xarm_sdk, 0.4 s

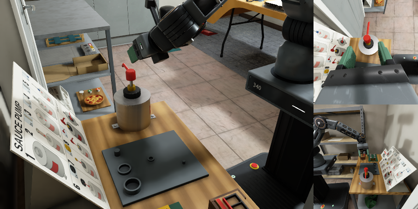R 593 -127 289, 9 -81 -58, -99 -12 1, 60. Camera 911 534 577, -40 -74 -54, -87 49 -2
arm.set_servo_cartesian([592.8, -127.2, 288.5, 179.3, -54.6, -82.5])
arm.set_gripper_position(542)

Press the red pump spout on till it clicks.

arm.set_servo_cartesian([592.7, -124.7, 290.3, 179.0, -54.5, -82.4])
